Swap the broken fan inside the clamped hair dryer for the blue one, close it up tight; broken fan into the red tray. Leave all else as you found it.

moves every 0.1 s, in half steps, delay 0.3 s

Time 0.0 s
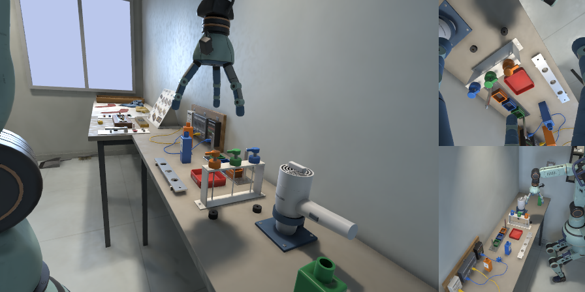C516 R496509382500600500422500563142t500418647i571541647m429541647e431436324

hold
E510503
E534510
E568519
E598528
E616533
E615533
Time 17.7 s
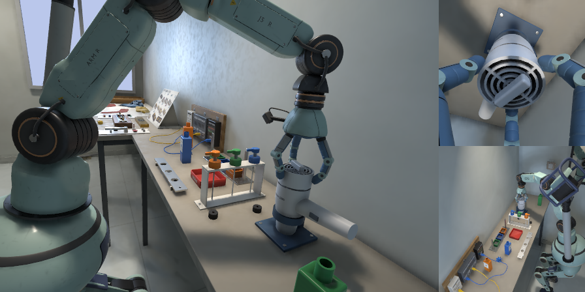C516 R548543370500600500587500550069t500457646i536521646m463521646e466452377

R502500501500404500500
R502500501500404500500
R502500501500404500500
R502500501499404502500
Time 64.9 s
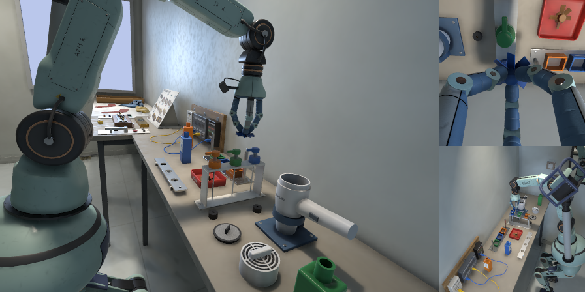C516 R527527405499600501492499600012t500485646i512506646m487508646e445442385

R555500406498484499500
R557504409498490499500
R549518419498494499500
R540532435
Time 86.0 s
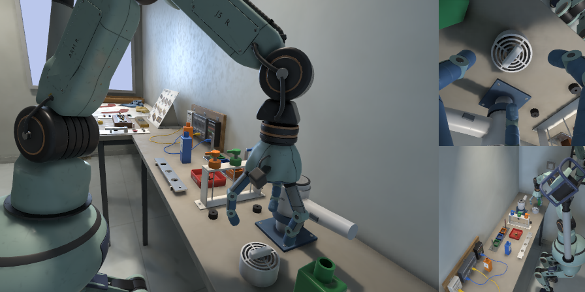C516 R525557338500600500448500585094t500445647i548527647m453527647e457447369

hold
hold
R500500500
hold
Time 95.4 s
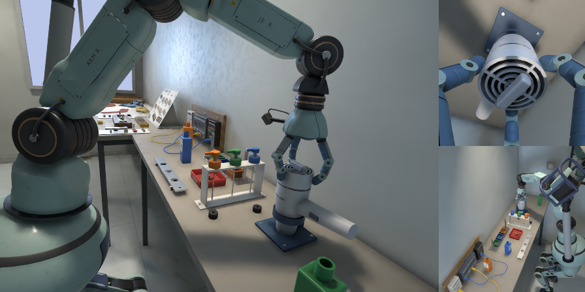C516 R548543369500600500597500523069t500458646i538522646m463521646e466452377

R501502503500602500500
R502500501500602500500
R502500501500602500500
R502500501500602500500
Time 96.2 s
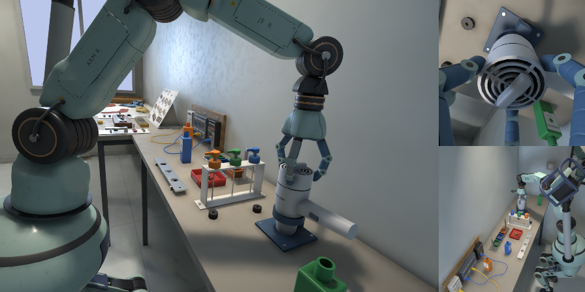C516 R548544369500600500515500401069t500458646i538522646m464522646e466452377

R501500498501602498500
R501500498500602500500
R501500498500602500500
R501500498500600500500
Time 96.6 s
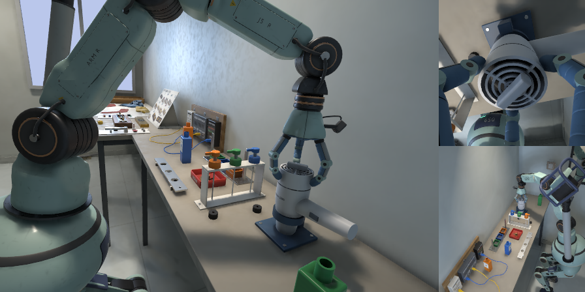C516 R548544369500600500450500413069t500458646i538521646m464522646e466452377

R501500498500586500500m545471473
R501500498500566500500t500530490i463476483m536477483
R501500498500536500500t500511498i486491497m513491497
Rt500499500i501500500m500501500
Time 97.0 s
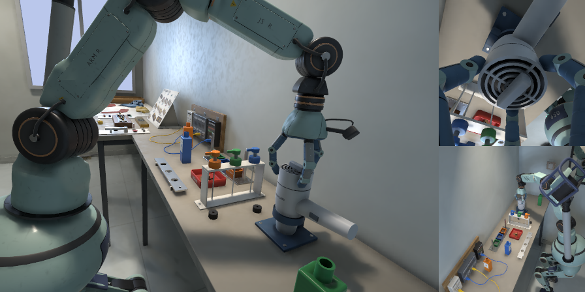C516 R548544370500600500405500468069t500458646i538521646m464522646e466452377

Rt500497500i503501500m498502500
Rt500496500i504502500m497503500
Rt500494500i506503500m495503500
Rt500494500i504503500m494503500
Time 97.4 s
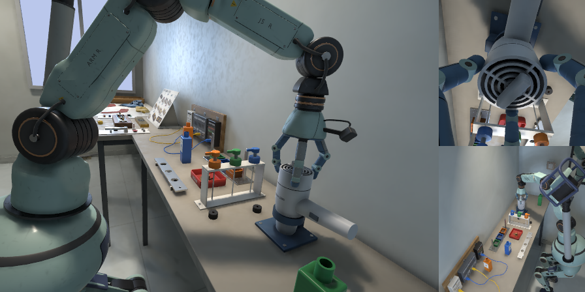C516 R548544369500600500401500484074t500455646i540523646m461523646e466453377

Rt500497500i502501500m496501500
R499500502500496500500m499500500
R499500502500474500500
R500500500500448500500
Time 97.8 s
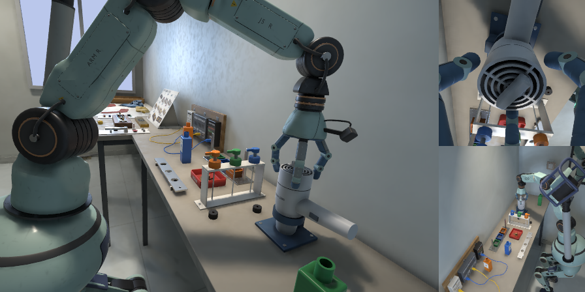C516 R548544369500600500401500483085t500450646i544525646m456526646e466453377

R500500500500424500500
R500500500500406500500
R500500500500400500500
R500500500500398500500
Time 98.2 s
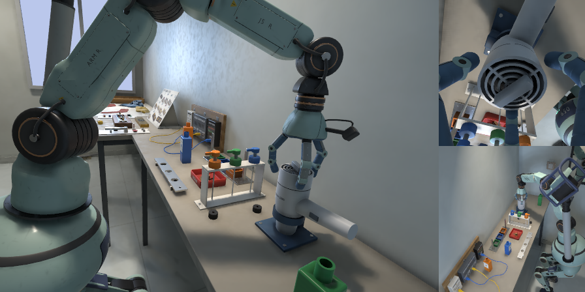C516 R548544369500600500413500450085t500450646i544525646m456525646e466453377

R500500500500398500500
R500500500500398500500
R500500500500398500500
R500500500500398500500
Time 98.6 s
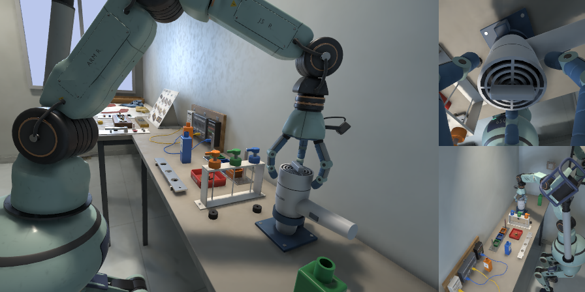C516 R548544369500600500473500404085t500450646i544525646m456525646e466452377

R500500500500398500500
R500500500500398500500
R500500500500398500500
R500500500499398502500
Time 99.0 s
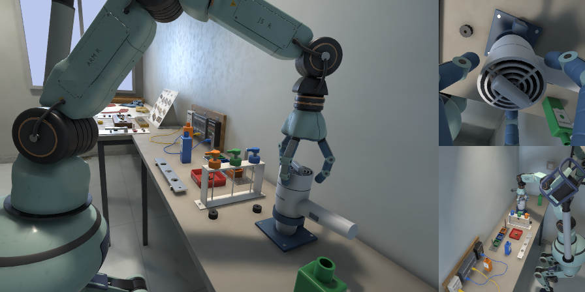C516 R548544369500600500548500412085t500450646i544525646m456525646e466452377

R500500500499398502500
R500500500500400500500
R500500500500416500500
R500500500500434500500t500505500i495498500m505497500
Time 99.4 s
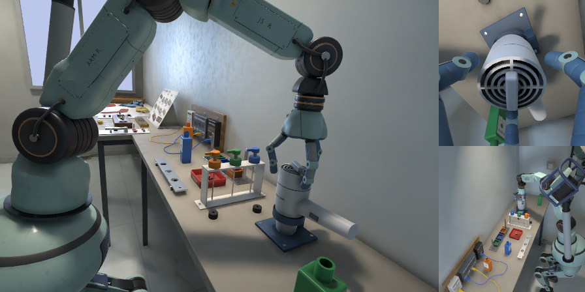C516 R548544369500600500598500480085t500450646i544525646m456525646e466452377

R500500500500462500500
Rt500505500
Rt500505500i496498500m504498500
Ri496497500m504498500
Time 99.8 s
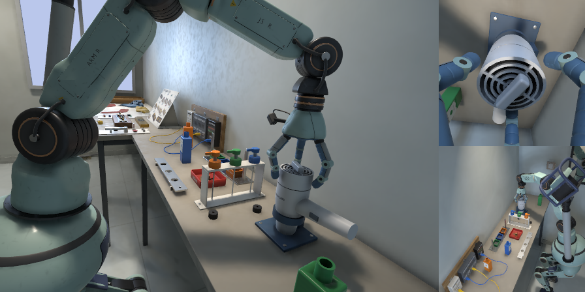C516 R548544369500600500598500520078t500453646i541524646m459524646e466452377

Rt500499500m500500501
Rt500507500i491495499m509494499
Rt500523494i472484490m529483490
Rt500538486i457475477m545474476
Rt500541483i453473472m547472471
R500500500500504500500i454473473m546472472
R500500500500526500500
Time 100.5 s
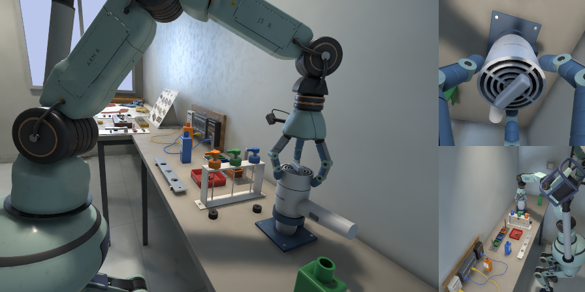C516 R548544369500600500598500520070t500457646i537522646m463522646e466452377

R500500500500552500500t500539484
R500500500500576500500
R500500500500592500500
R500500500500598500500
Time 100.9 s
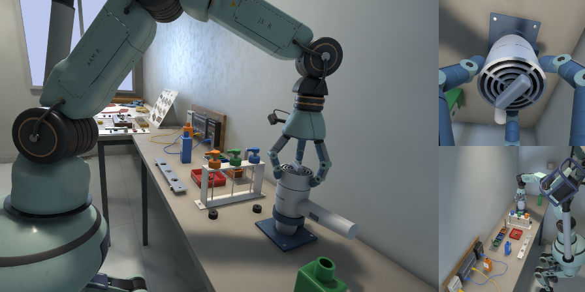C516 R548544369500600500600500493069t500458646i537522646m463522646e466452377

R500500500501600498500
R500500500501600498500
R500500500500600500500
R500500500500600500500
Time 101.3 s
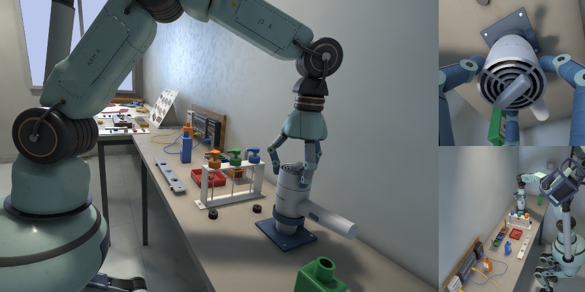C516 R548544369500600500575500434069t500458646i536522646m463522646e466452377

R500500500500602500500
R500500500500602500500
R500500500500600500500
R500500500500602500500
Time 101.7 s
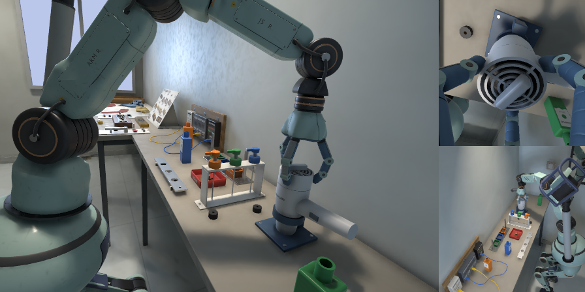C516 R548544369500600500500500400069t500458646i537522646m463522646e466453377

R500500500500600500500
R500500500498584499500m544470473
R500500500498566499500
R503500499500540500500i448481473m537464474
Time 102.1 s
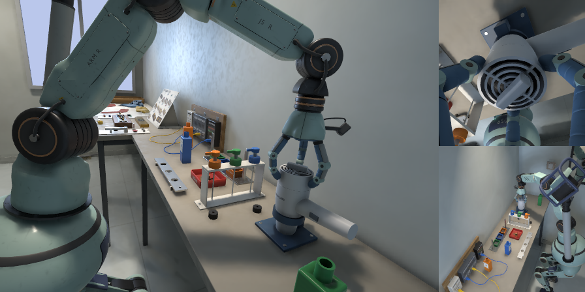C516 R548544370500600500433500426069t500458646i539518646m467525646e466453377

R503500497500518500500i444486472m533459474
Ri444489473m532455473
R501498498i445491474m532454473
Rt500531489i453489480m530461479
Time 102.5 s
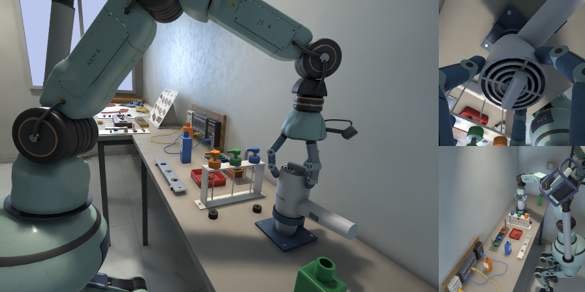C516 R548544370500600500419500442069t500458646i542511645m472531645e466452377

Rt500511498i484495497m512489497
Rt500499500i501500500m500501500
Rt500497500i502502500m498502500
Rt500495500i504503500m496502500
Rt500489500i507511500m485501500
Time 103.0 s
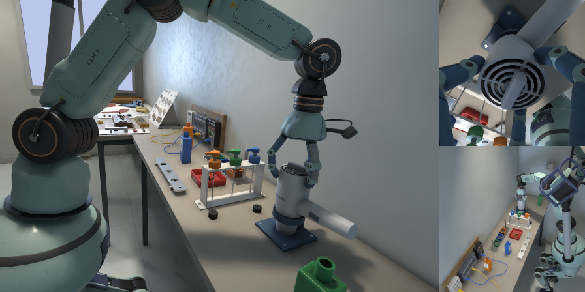C516 R548544370500600500419500441071t500457646i543511646m472532645e466452377

Rt500490501i504512501m483500501
Rt500494501i501511501m487496501
Rt500499500m494494500
Rt500501500i499503500
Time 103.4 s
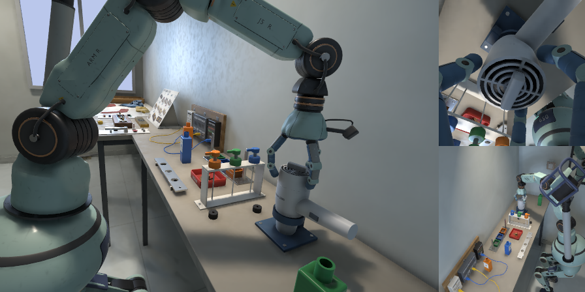C516 R548544369500600500417500444090t500447646i549520646m459534646e466452377

R500498500i499502500m500497500
R500486500
R500470500
R500448500m500499500
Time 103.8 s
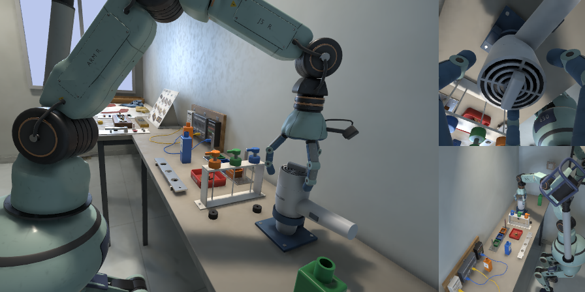C516 R548544369500600500417500444092t500446647i548526647m453528646e466452377

R498432499
R498428499
R500436500
R500452500
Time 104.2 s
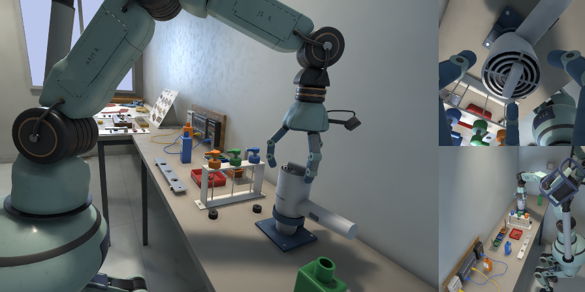C516 R548533369500600500417500444092t500446647i547527647m453527646e463451377

R500466500
R500484500
R500496500
hold
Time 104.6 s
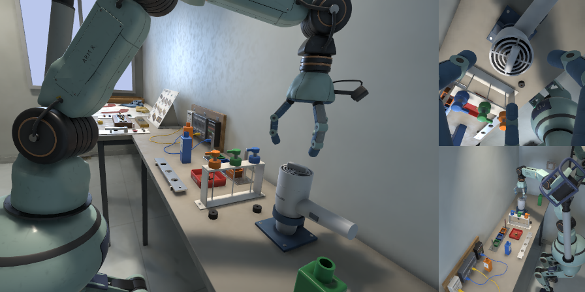C516 R548522369500600500417500444092t500446647i547527647m453527646e461450377

R500500500
hold
hold
hold
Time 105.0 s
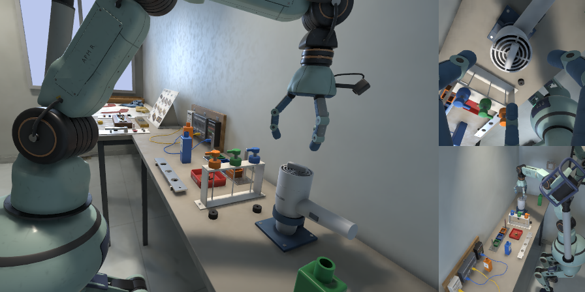C516 R548522369500600500417500444092t500446647i547527647m453527646e461450377

hold
hold
hold
hold
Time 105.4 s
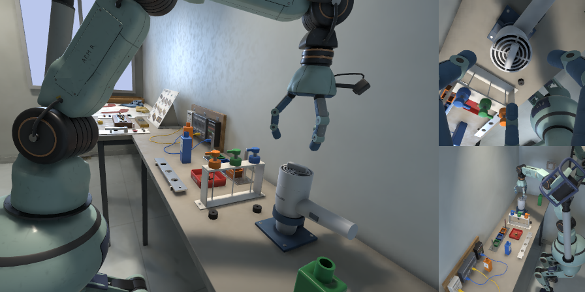C516 R548522369500600500417500444092t500446647i547527647m453527646e461450377

hold
hold
hold
hold
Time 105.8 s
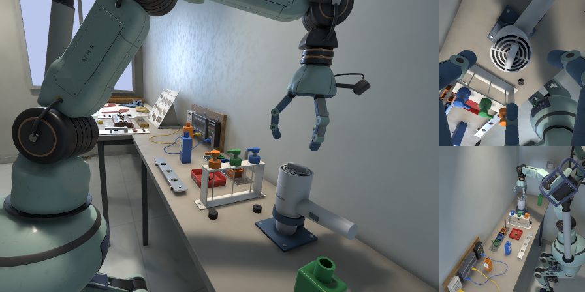C516 R548522369500600500417500444092t500446647i547527647m453527646e461450377

done
